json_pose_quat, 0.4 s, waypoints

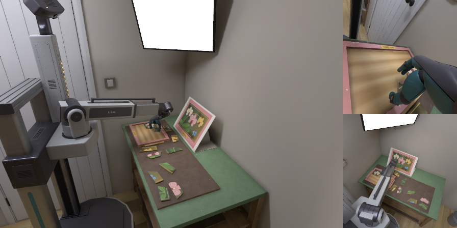R 531 307 75, 0 0 -100, -75 66 0, 60, tips 15 10 122, 23 85 123, 6 85 123, -9 32 78, -18 32 70. Base. Camera 377 -1110 868, 18 89 -42, 98 -20 0
{"arm": {"position": [0.531, 0.307, 0.075], "rotation": [0.002, 0.413, -0.911, -0.001], "gripper": 0.060, "thumb": [0.015, 0.010, 0.122], "index": [0.023, 0.085, 0.123], "middle": [0.006, 0.085, 0.123], "ring": [-0.009, 0.032, 0.078], "little": [-0.018, 0.032, 0.070]}, "base": [0.000, 0.000, 0.000]}

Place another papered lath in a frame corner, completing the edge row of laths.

{"arm": {"position": [0.565, 0.206, 0.075], "rotation": [0.001, 0.104, -0.995, 0.002], "thumb": [0.015, 0.009, 0.122], "ring": [-0.009, 0.031, 0.078]}}
